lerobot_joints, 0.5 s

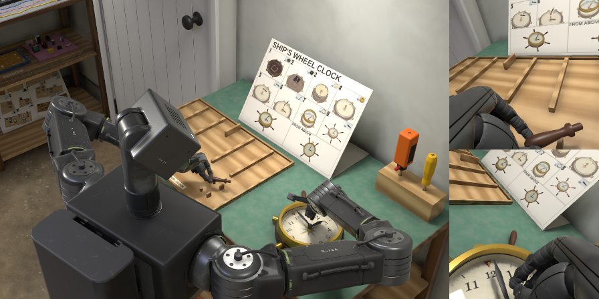R joints 87 44 -106 103 56 -39 62, 551 -102 862, -5 20 -98, 95 31 1, 0, tips 14 39 100, 21 44 105, 4 34 101, -8 35 51, -18 34 46. L joints 86 63 -114 119 23 -52 128, 521 225 849, 24 -40 -88, -86 -51 0, 4, tips 14 -26 105, 13 -48 105, 6 -37 55, -8 -35 49, -18 -34 44. Torso joints 686. Base. Camera -530 -652 2054, 61 48 -63, 61 -79 -1
{"right_j1.pos": 86.6, "right_j2.pos": 44.4, "right_j3.pos": -106.5, "right_j4.pos": 103.1, "right_j5.pos": 56.0, "right_j6.pos": -39.2, "right_j7.pos": 62.4, "right_grip.pos": 0, "right_thumb_x.pos": 13.7, "right_thumb_y.pos": 39.3, "right_thumb_z.pos": 100.1, "right_index_x.pos": 20.8, "right_index_y.pos": 43.8, "right_index_z.pos": 104.8, "right_middle_x.pos": 4.2, "right_middle_y.pos": 34.2, "right_middle_z.pos": 100.9, "right_ring_x.pos": -8.1, "right_ring_y.pos": 34.9, "right_ring_z.pos": 50.5, "right_little_x.pos": -18.2, "right_little_y.pos": 33.9, "right_little_z.pos": 45.7, "left_j1.pos": 85.8, "left_j2.pos": 62.6, "left_j3.pos": -114.3, "left_j4.pos": 118.9, "left_j5.pos": 23.3, "left_j6.pos": -52.2, "left_j7.pos": 127.5, "left_grip.pos": 5, "left_thumb_x.pos": 14.1, "left_thumb_y.pos": -25.9, "left_thumb_z.pos": 104.7, "left_index_x.pos": 13.3, "left_index_y.pos": -48.1, "left_index_z.pos": 105.5, "left_middle_x.pos": 5.7, "left_middle_y.pos": -37.1, "left_middle_z.pos": 54.6, "left_ring_x.pos": -8.1, "left_ring_y.pos": -34.9, "left_ring_z.pos": 48.7, "left_little_x.pos": -18.2, "left_little_y.pos": -34.3, "left_little_z.pos": 44.0, "t1.pos": 686.2, "forward.pos": 0.0, "left.pos": 0.0, "turn_left.pos": 0.0}

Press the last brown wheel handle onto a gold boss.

{"right_j1.pos": 86.1, "right_j2.pos": 44.0, "right_j3.pos": -106.8, "right_j4.pos": 102.6, "right_j5.pos": 55.9, "right_j6.pos": -39.2, "right_j7.pos": 62.3, "right_grip.pos": 0, "right_thumb_x.pos": 10.0, "right_thumb_y.pos": 37.3, "right_thumb_z.pos": 101.0, "right_index_x.pos": 21.4, "right_index_y.pos": 46.1, "right_index_z.pos": 105.8, "right_middle_x.pos": 4.3, "right_middle_y.pos": 40.2, "right_middle_z.pos": 105.0, "right_ring_x.pos": -8.2, "right_ring_y.pos": 34.8, "right_ring_z.pos": 49.8, "right_little_x.pos": -18.0, "right_little_y.pos": 33.9, "right_little_z.pos": 45.7, "left_j1.pos": 84.3, "left_j2.pos": 45.7, "left_j3.pos": -114.3, "left_j4.pos": 116.8, "left_j5.pos": 22.1, "left_j6.pos": -51.0, "left_j7.pos": 126.3, "left_grip.pos": 0, "left_thumb_x.pos": 14.9, "left_thumb_y.pos": -33.4, "left_thumb_z.pos": 102.6, "left_index_x.pos": 14.3, "left_index_y.pos": -41.6, "left_index_z.pos": 103.5, "left_middle_x.pos": 5.6, "left_middle_y.pos": -37.1, "left_middle_z.pos": 54.9, "left_ring_x.pos": -8.1, "left_ring_y.pos": -35.0, "left_ring_z.pos": 48.6, "left_little_x.pos": -18.0, "left_little_y.pos": -34.3, "left_little_z.pos": 43.9, "t1.pos": 684.9, "forward.pos": 0.0, "left.pos": 0.0, "turn_left.pos": 0.0}
